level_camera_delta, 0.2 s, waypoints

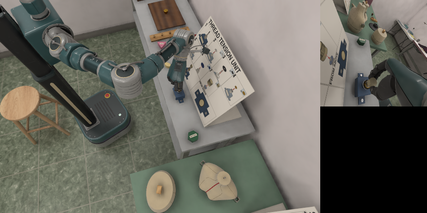R 56 802 511, 1 100 -1, -28 -1 -96, 13, tips 7 33 123, 24 59 125, 7 63 125, -10 43 55, -22 42 51. Base. Camera 1690, -4 89 45, 100 5 0

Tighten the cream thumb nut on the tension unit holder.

R498499500500506500487t518527490i497487495m498485493r500499500l500500500 B500500500
